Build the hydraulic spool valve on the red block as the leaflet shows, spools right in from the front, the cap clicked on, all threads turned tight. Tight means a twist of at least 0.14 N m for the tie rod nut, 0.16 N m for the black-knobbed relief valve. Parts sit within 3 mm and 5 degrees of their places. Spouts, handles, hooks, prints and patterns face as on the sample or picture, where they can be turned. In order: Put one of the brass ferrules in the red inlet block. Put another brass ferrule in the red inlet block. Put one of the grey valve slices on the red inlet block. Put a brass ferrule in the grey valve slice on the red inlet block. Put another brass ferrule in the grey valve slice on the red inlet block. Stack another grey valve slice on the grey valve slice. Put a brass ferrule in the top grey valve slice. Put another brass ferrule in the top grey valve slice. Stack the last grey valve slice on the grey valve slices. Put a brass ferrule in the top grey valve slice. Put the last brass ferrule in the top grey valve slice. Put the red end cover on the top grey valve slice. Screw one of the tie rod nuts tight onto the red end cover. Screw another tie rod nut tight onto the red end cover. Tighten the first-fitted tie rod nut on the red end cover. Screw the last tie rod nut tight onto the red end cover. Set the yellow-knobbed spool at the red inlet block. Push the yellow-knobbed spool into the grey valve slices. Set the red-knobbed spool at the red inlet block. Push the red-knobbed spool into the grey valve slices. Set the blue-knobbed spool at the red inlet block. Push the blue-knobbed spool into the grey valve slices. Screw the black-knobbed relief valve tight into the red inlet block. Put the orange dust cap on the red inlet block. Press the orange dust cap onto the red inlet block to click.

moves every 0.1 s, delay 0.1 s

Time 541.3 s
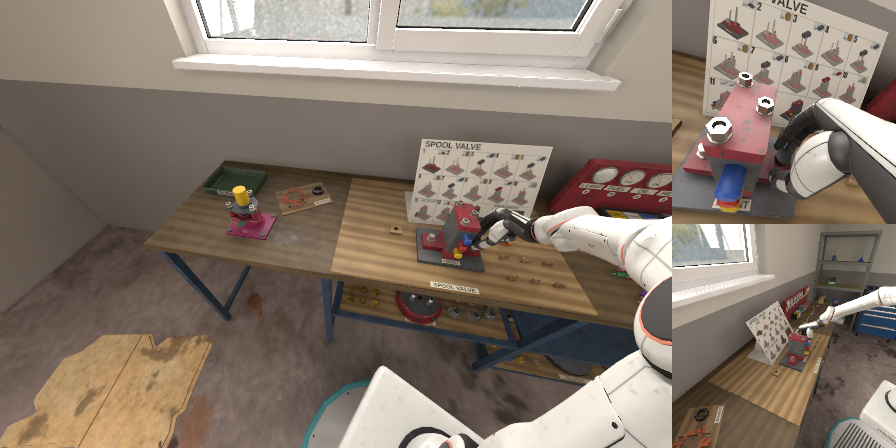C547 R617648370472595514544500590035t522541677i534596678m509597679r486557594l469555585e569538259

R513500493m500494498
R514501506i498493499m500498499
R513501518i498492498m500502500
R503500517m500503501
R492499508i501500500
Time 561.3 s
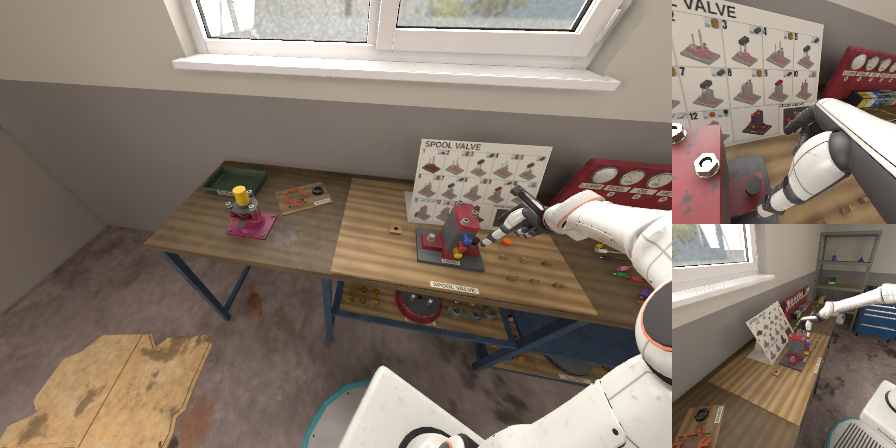C547 R630639375477594525573500568090t522492677i526645678m508562615r486557594l470556585e567537258

Rm500500496
Rm500501496
hold
hold
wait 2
R501494500500499499500t500506501i500493502
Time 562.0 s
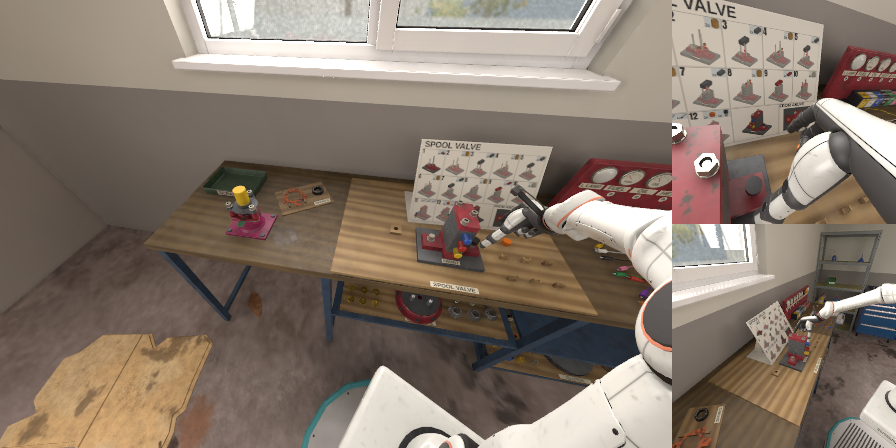C547 R630639375476594525573500568099t522485675i521648676m509562605r486557594l470556585e567537258

R503490501499497498500t500512501i500486502
R507495502497493495500t500515501i500483501
R512503504495489492500t500513500i500488500
R514508506494487490500t499512500i500489500
R515507506493487490500t499513500i500487500
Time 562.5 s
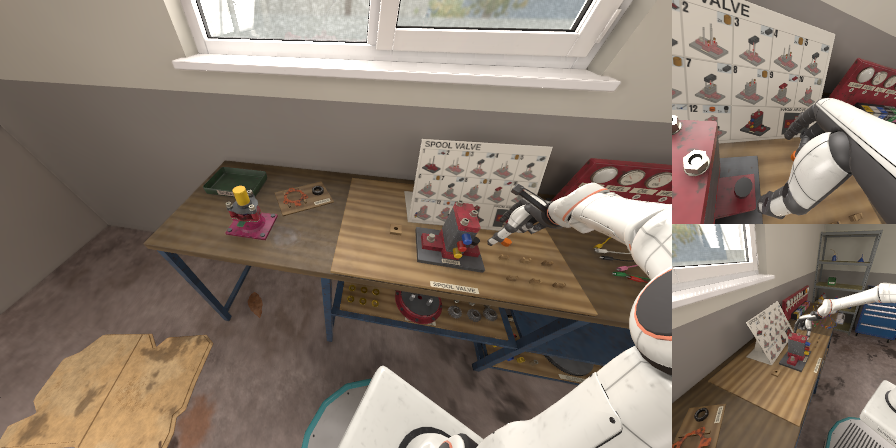C547 R635639376483597517564498577072t522503677i522629678m509562605r486557594l470556585e569539260

R514507505494487490500t500513500i500488500
R514507505494487489500t500511500i500488500
R514508505495487489500t500510500i500488500
R514508505495487489500t500510500i500488500
R513508504496487489500t500509500i500488500
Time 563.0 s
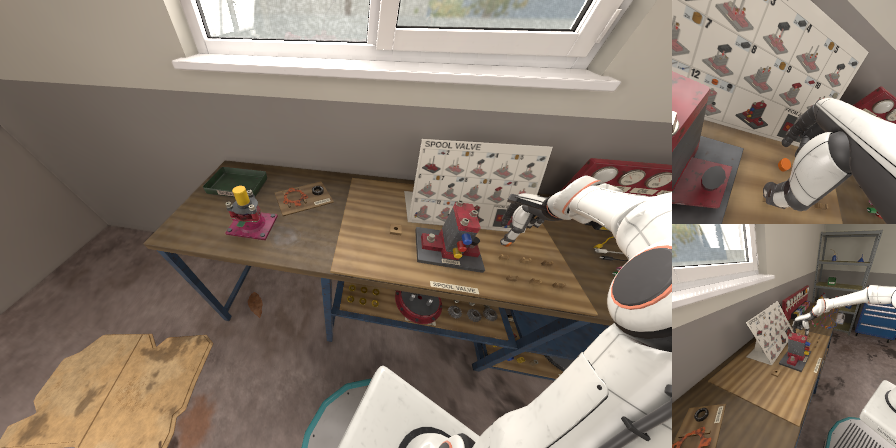C547 R644644379500600502542498591043t521521677i522609678m509562605r486557594l470556585e575543267

R513508505497486489500t500509500i500494500
R513508504497487489500t500510500i500495500
R514508504498487488500t500502499i500495499
R513509503498487488500t501513497i502482496m500500497r500501497l501500497
R513509503499487488500t500503500i499498500m500500501r500501500l501500500
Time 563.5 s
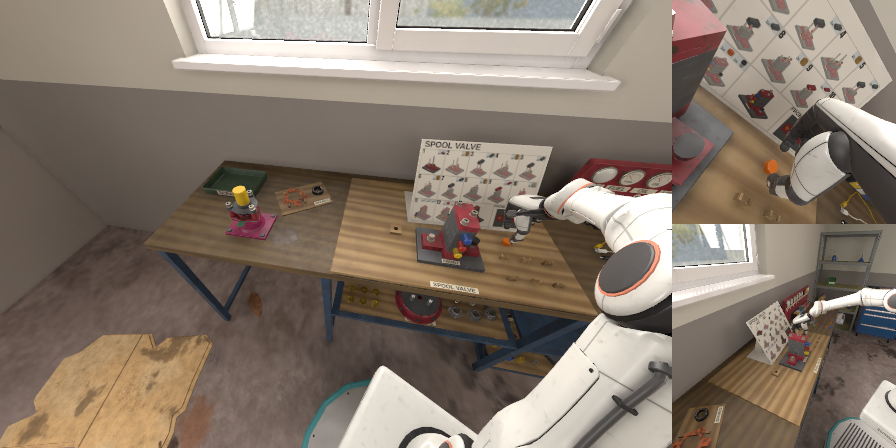C547 R652649381521598498517498599026t521532676i522597678m509562605r486557594l470556585e579547272

R513509503500487489500t500508499i500494499m500500499r500500499l500500499
R512511502500489490500t502519495i502484495m500500497r500501497l500501497
R507512501500493494500t500500501i500501500m500500501r500500501l500500501
R502512500500497498500t499492503i498511503
R500508499l500500502
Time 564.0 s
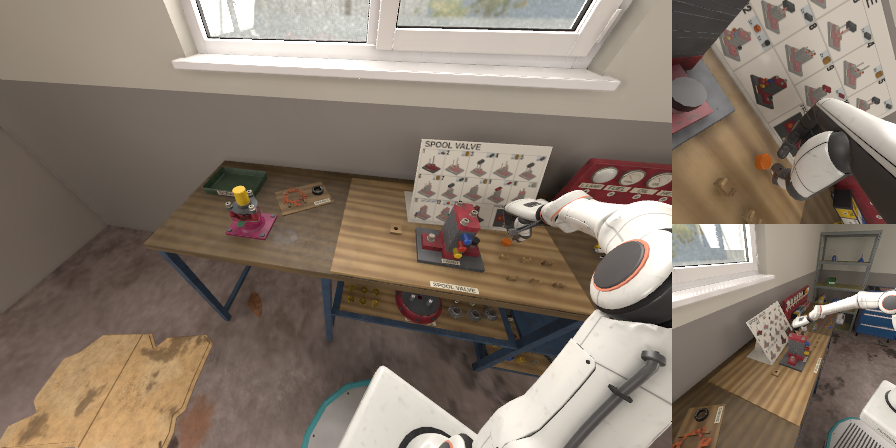C547 R659655383537593502498498600007t522545675i523586675m509561604r486557592l470556583e582550275

R499502499501500500500t500494501l500500501
hold
hold
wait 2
R498504500
R497509500
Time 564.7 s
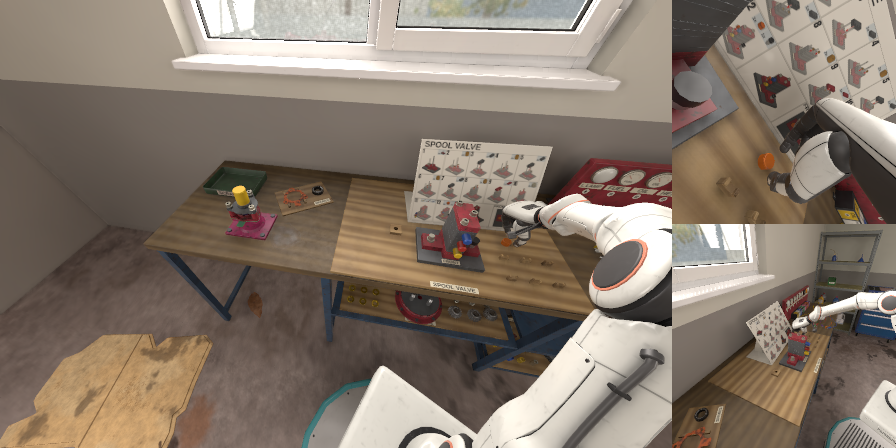C547 R659656383537593503498498600022t522536677i521596678m509562606r486557594l469556585e582551275

R497512500500499499500
R498510499
R499509499500500500500
R500508499
hold
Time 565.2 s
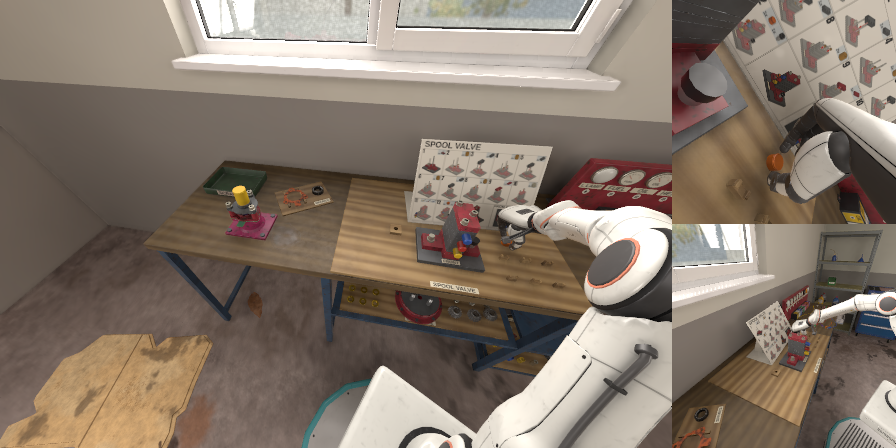C547 R658662383538593503497498600022t522536677i521596678m509562606r486557594l469556585e583552277

R500500499
Rt500506500i500494500
hold
Ri500493500
Rt500506500i500493500
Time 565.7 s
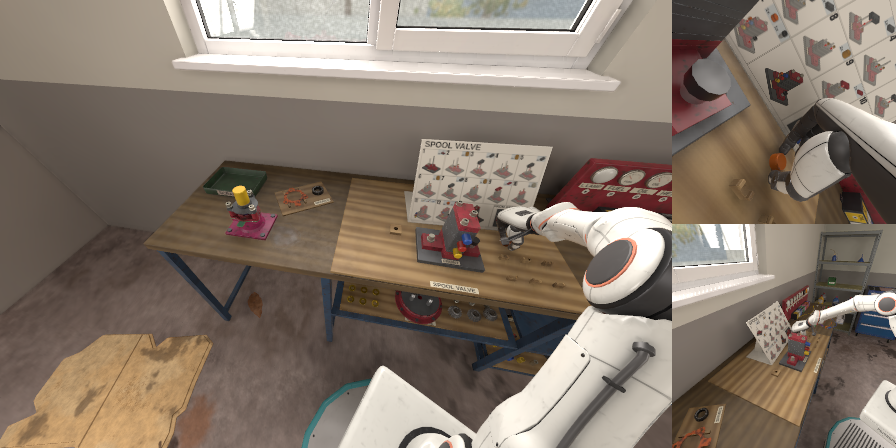C547 R658663383538593503497498600017t521539677i521591678m509562606r486557594l469556585e583553277

Ri501493500
Rt500507500i501493500
Rt501506498i501494498m500500499l501500499
Rt502513496i502489496m500500496r500500496l501500497
Rt502519494i502483494m500499495l501501496
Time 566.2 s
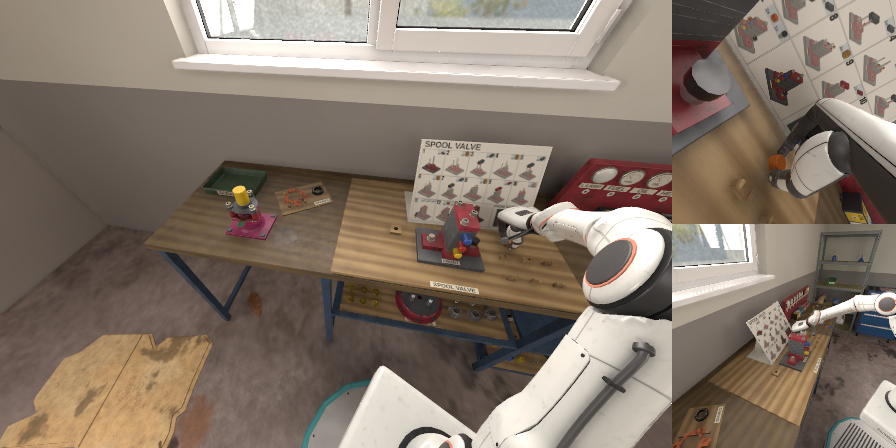C547 R658663383538593503497498600012t521540677i522586679m509562605r486557594l470556584e583553277

Rt502521494i502484494m500500495r500500496l501501496
Ri503483494m500500495r500500496l501501496
Rm500500495r500500496
Rm500500496r500501496l500501497
Rt503519495m500500496r500501496l500501497
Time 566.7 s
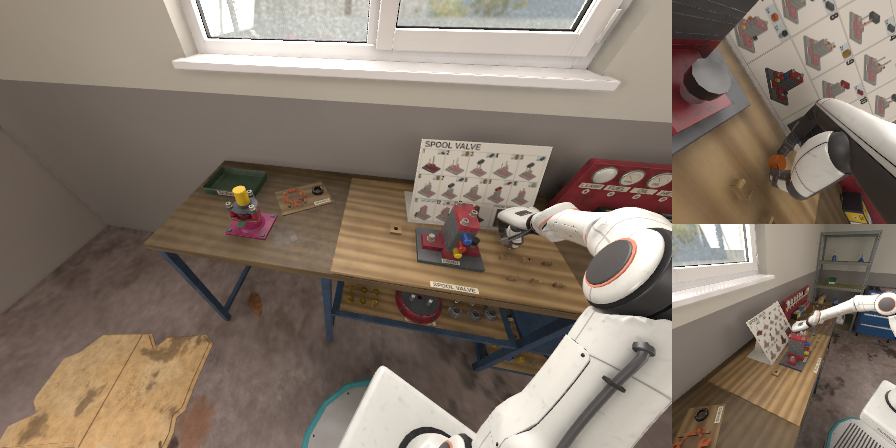C547 R658663383538593503497498600010t521542677i523585678m509562597r486557587l470557578e583553277

Rt503516496i502485495m500500496r500501496l500501497
R499495499t502512497i501489497m500500496r500501496l500501497
R499488500t502509498i501492498m500500496r499501496l500501497
R495481503m500501497r499501497
R488478509500498500500r499502498
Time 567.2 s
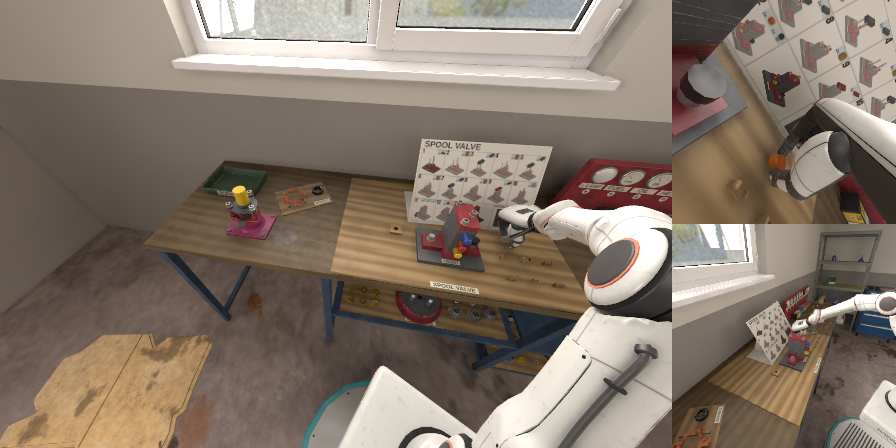C547 R657660384538593503497498600011t522542677i522586678m510562591r486559581l469559573e583552276

R479476516500497500500m499502498
R472472521500496500500
R467469525500495500500
R467470526500495500500
R467470526500495500500
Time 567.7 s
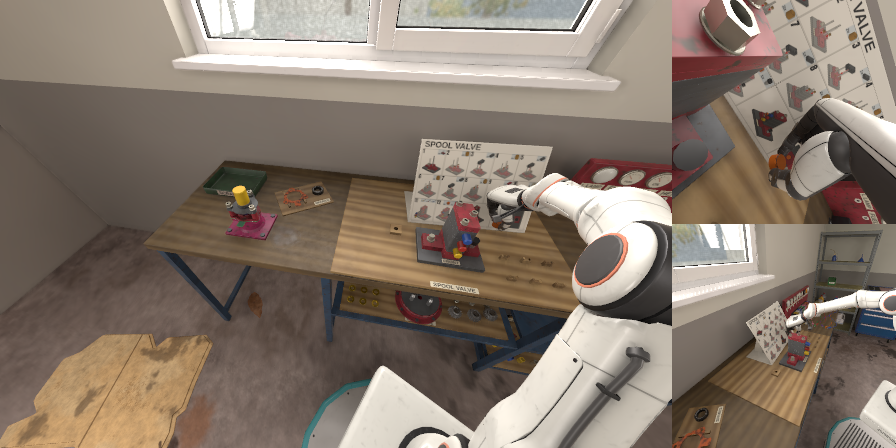C547 R644646394537593506490498599012t522542677i522586678m509564588r486560579l469559573e577549276

R466469526500495500500
R466469525501495500500
R466470525501495501500
R465473523500495501500t500510498i501490497r500501500
R463477520500495501500
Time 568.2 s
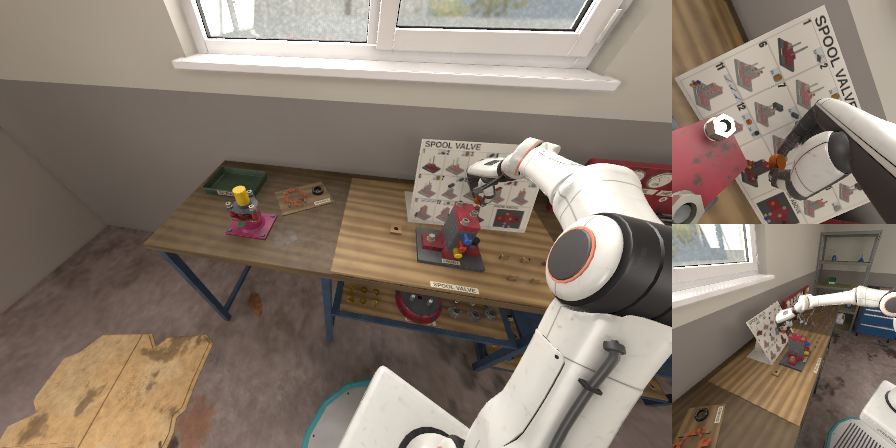C547 R625630409537593509481498598012t522542677i522586678m509564588r486560579l469559573e571548279

R459482514501495500500t501509498i501491497
R455487509501495500500
R454493502501495501500
R454499496500495501500i501491498
R457504487500495501500t500511497i501489497
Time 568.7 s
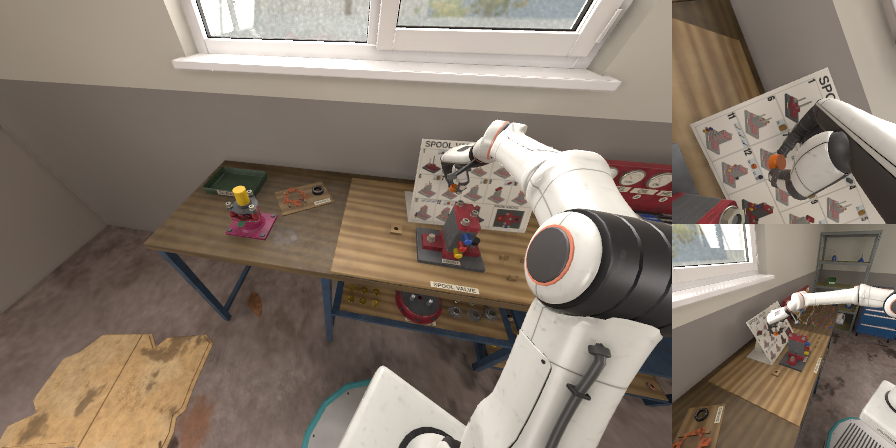C547 R602624415536593513472497596012t522542677i522586678m509564588r486561580l469559573e563547279

R463509479500495500500t500509498i501491498
R472514470500495500500t501511498i502489497m500500501
R478519463500495501500t501512497i502487496
R483521458500495501500t501514496i502485495
R485522455499495501500t501516496i503483495
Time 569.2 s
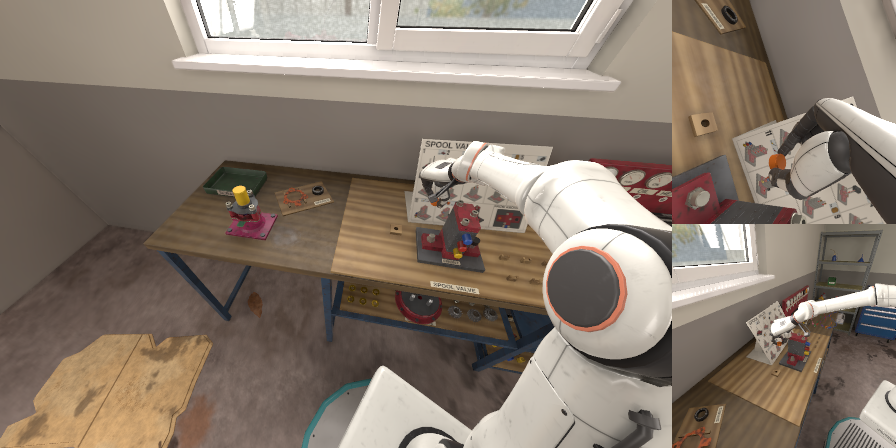C547 R585631401535592517463497593012t522542677i522586678m509564589r486561580l469559573e557539267

R487522457499496501500t501518495i503482494
R491520462499496501500i503481494
R498516472499497501500
R507512484
R510507494
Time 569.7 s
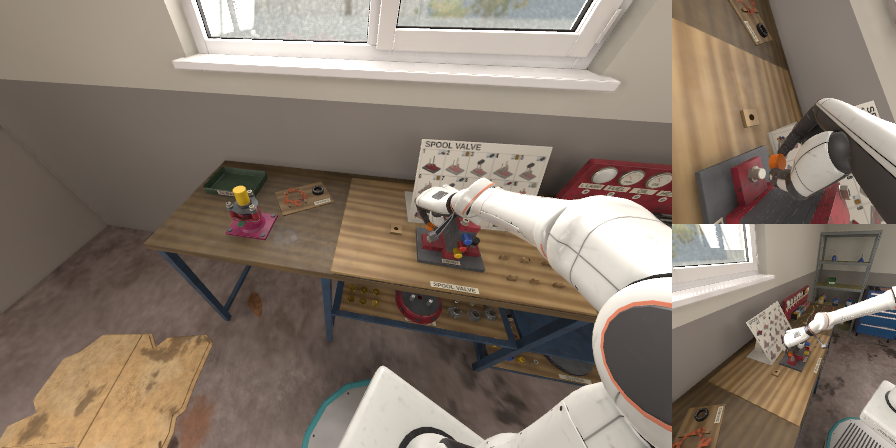C547 R580641383534592519457497590011t522542677i522586678m509564589r486561580l469559573e554534254

Rt501513497i502486496r500501499
Rt500508498i501491497l500500499
hold
hold
hold
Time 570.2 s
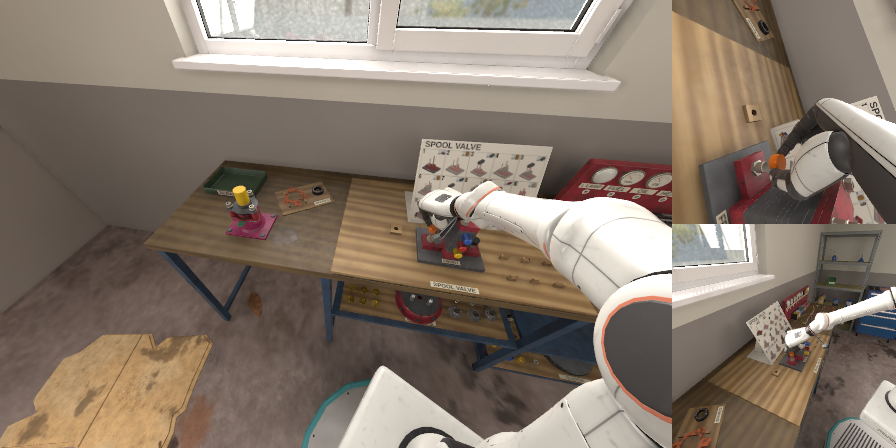C547 R582643382533593518457497590012t521542677i522586678m509564589r486561579l468559572e554534254

R501502495
R501505492
R501506492
R500505494
R500505496
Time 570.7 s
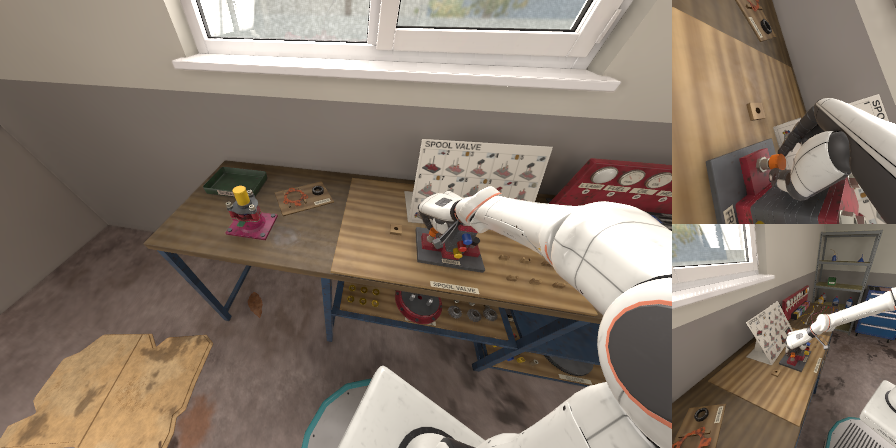C547 R582645380533593518457497590012t521542677i522586678m509564589r486561579l468559572e554534254

R500505498
R500507499
R500507499
R500506498t501511498
Rt501513497i501490497
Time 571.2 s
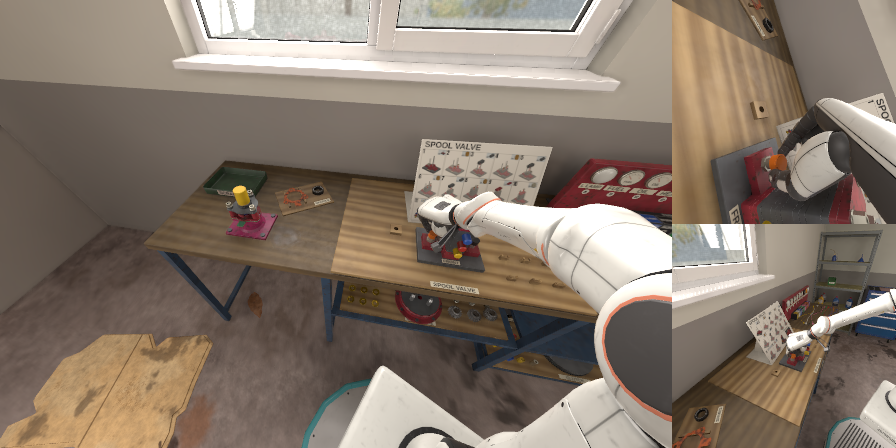C547 R582648379533592519457497590013t521541677i522585678m509564589r486561579l468559572e554534255

Rt502515497i502487497
Rt501516496i502485496
R501502498t502518495i503482494
R501498499i504479493
R501496499
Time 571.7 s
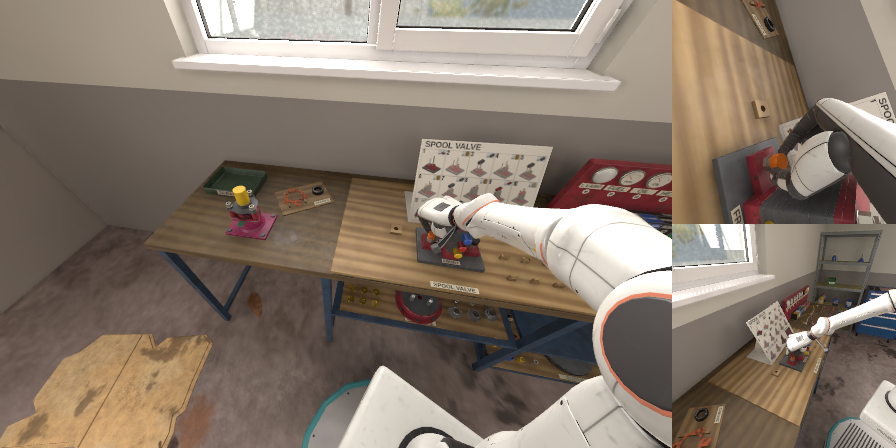C547 R583649379533593518457497590011t521544676i522587678m509564589r486561579l468559572e555534255

Ri503480494
R500498500t502515496i502482494
Rt502516496i502480494
R500500499t501511497i502485495m500500499
R501501499t500507498i501489497
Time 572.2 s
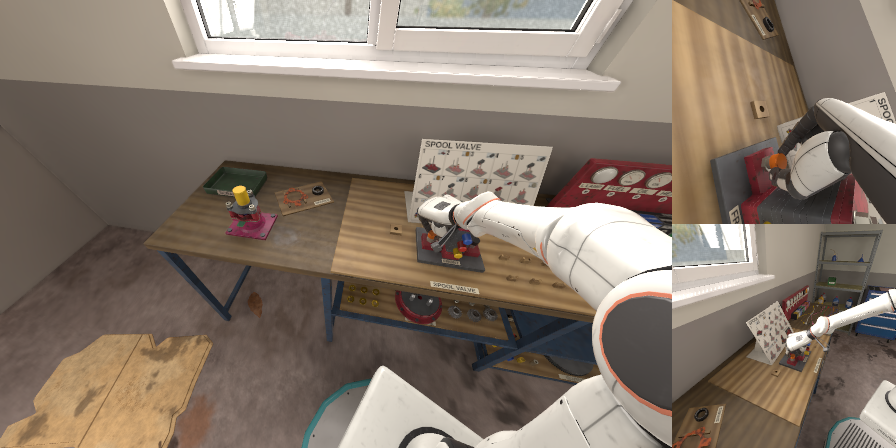C547 R583648380533593518457498590011t522543677i522587678m509564589r486561579l468559572e555535255

R501502499
Ri502490497
R500500498
hold
hold
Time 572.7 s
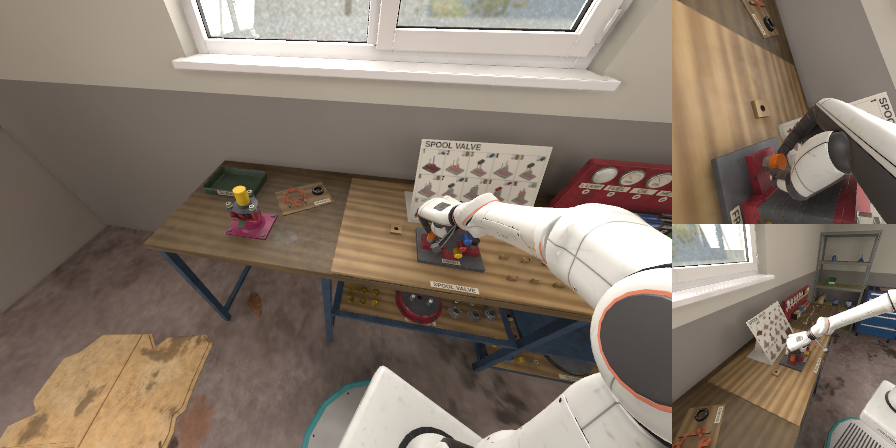C547 R583649380533593518457497590012t521542677i522586678m509564588r486561579l468559572e555535255

Rt501506499i501493498
Rt500502500i500498500
Rt500499500i500501500
Rt500499500i500501500
Rt500498500i500501500
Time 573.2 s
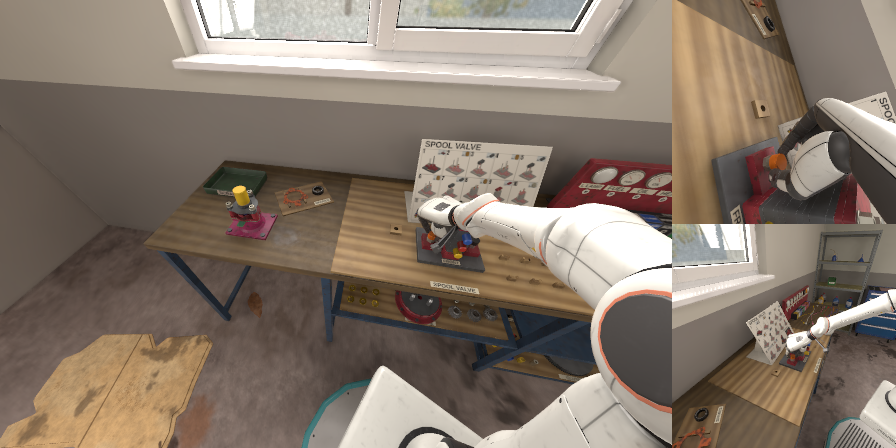C547 R583649380533593518457498590014t521541677i522588679m509564588r486561579l468559572e555535255

Rt500498500i500502500
Rt500496500i499504500
Rt500497500m500500501r500500501l500500501
Rt500500499i499504500m500500503r500499502l500499502
Rt500502500m500498509r500497509l501497507
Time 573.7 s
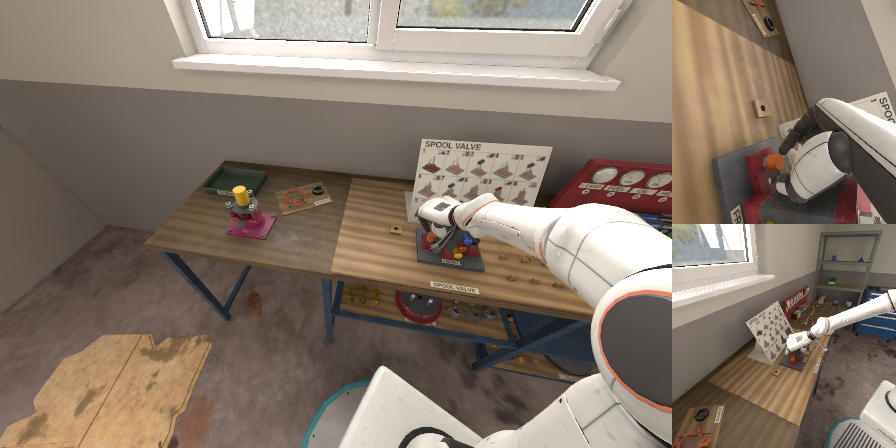C547 R583649380533593518457498590020t521537677i522593679m509564589r486561579l468559572e555535255

Ri500501499m500496509r500498506l501498504
Rm500499509r500498509l501498507
R500498499m500501506r500499507l501499506
R500492499m500502505r500499506
R500485500m500500503
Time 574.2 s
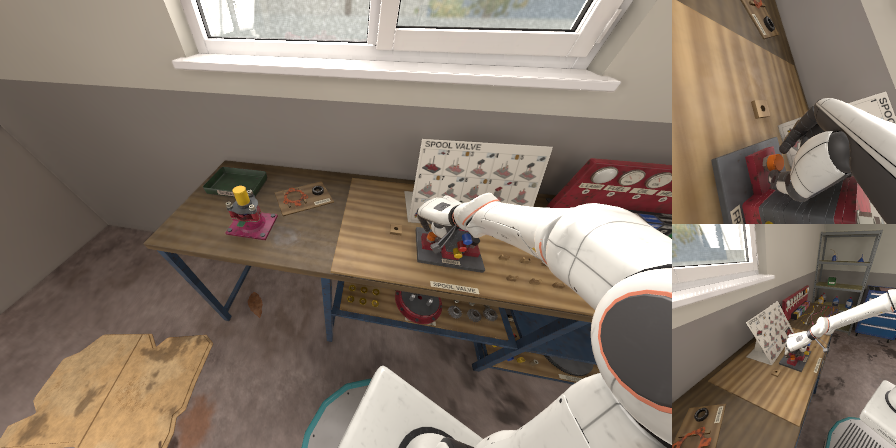C547 R583649380533593518457498590018t521539677i522595678m509562601r486558592l469556582e555535255

R498485504m500500503l501500502
R496490508r500500501
R493498512m499500502
R493502513
R495505509
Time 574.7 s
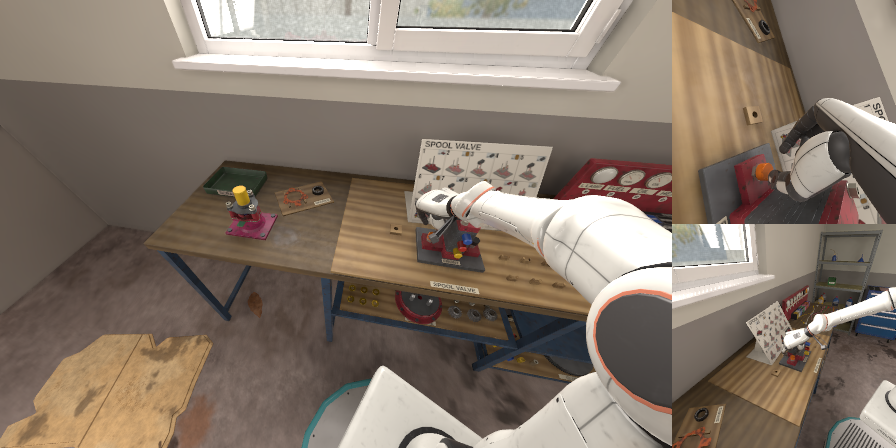C547 R580644384533593518457498590018t521539677i522595678m509562605r486557594l470555585e554535256

R498506503
R500506500
R501509499
R502512499
R502514500t502501500
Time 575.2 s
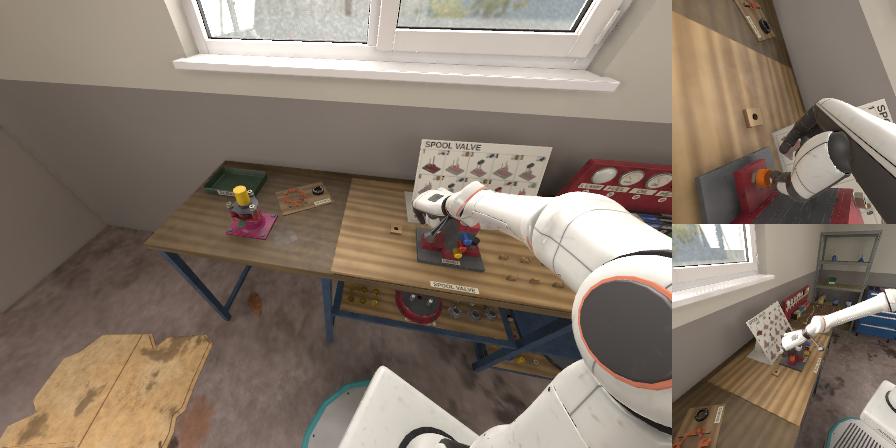C546 R580646386534592518457498590018t520539676i522595678m509562605r486557594l470555585e555536259

R502516500t503500500
R502519501t504499501
R502519501t505499501
Rt506500501
R504519500t507501501i500499500
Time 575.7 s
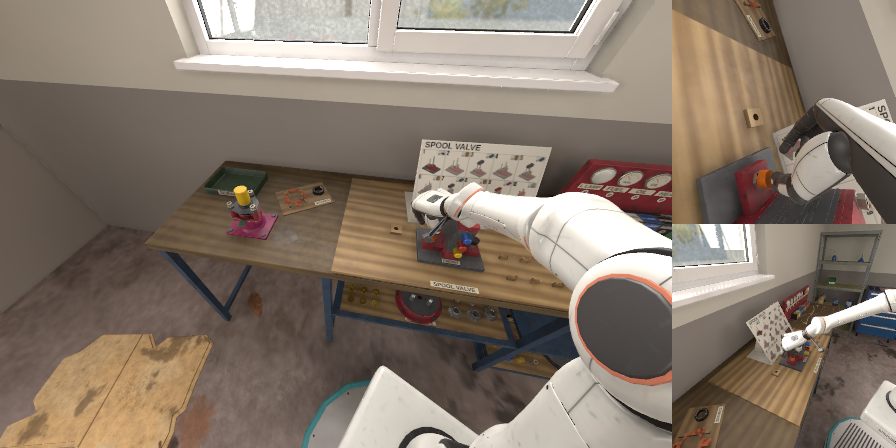C546 R579647387534592519457498590020t517537676i522595678m509562605r486557594l470555585e555536261

Rt508502502
R505518499t509503502
R505512498t510504502m499500500
R504505498t510505501
R500496498t510504500i501500500
R495487499t509499500i501502500
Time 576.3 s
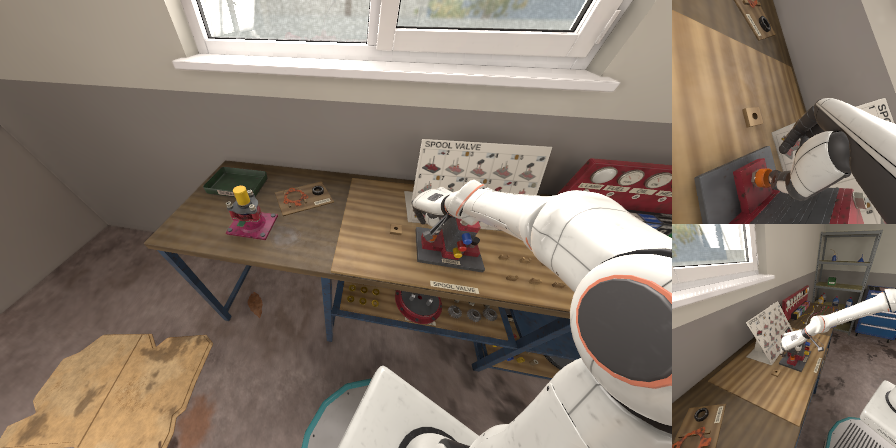C546 R580646386534592516458499591016t521540677i522594678m508561605r486557594l470555585e555536259

R485477497t506491500i501508500
R480471493t496485500i500513500m499500501
R477470489t493488499
R476471488
R481476490i499501500
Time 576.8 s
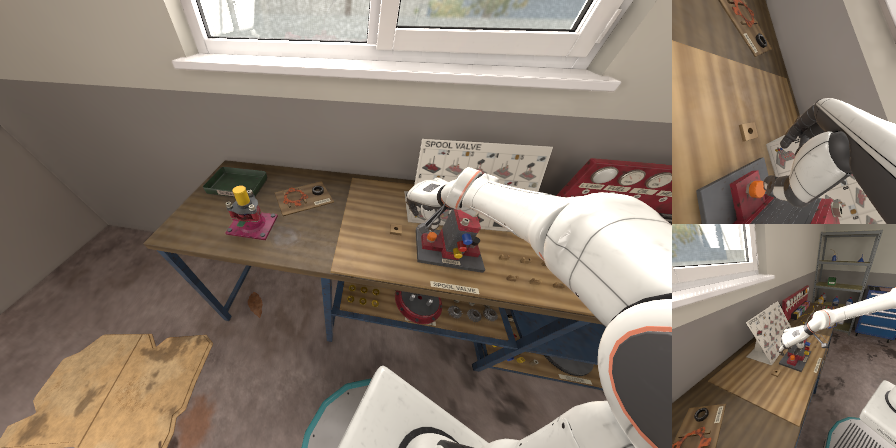C547 R570633383533592519457497590036t523527677i523607678m507561606r486557594l470555585e551533251

R487483492m501500500
R495492496t499500500
Ri499500500
Ri499500500m501500500
hold
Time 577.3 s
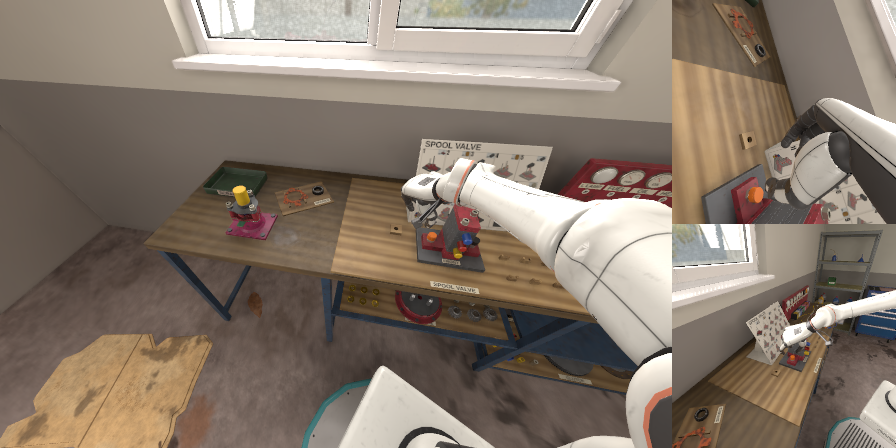C547 R566628381533593518457498590037t521526676i522608678m508561606r486557594l470555585e549532245

hold
hold
hold
hold
hold
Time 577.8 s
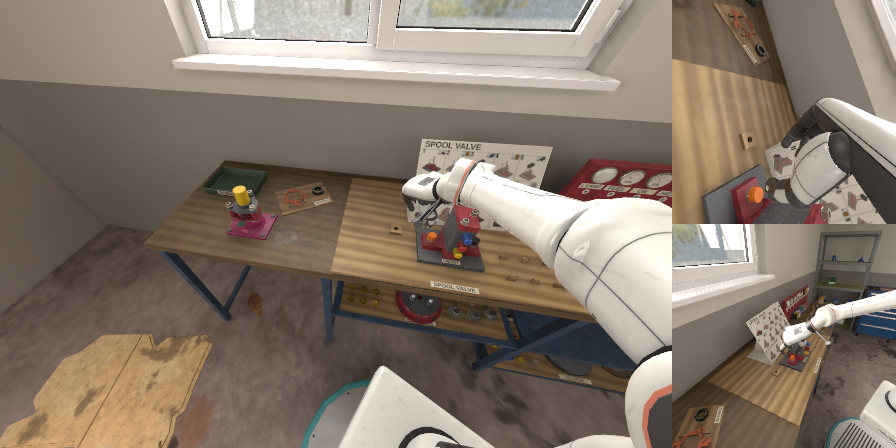C547 R566628381533593518457498590037t521526676i522608678m509561606r486557594l470555585e549532245

hold
hold
hold
hold
hold
